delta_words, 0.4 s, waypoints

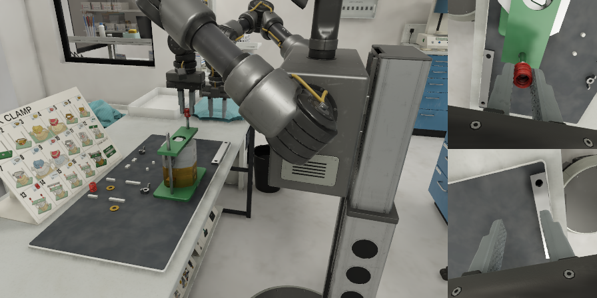R -23 421 1202, 0 100 0, 97 0 -22, 40. L -114 332 986, 0 100 0, -97 0 23, 20. Base. Camera 1386, 0 43 90, 100 0 0

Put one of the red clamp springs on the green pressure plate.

R right 0 L down 40 tipaway 0 close 20 B500500500
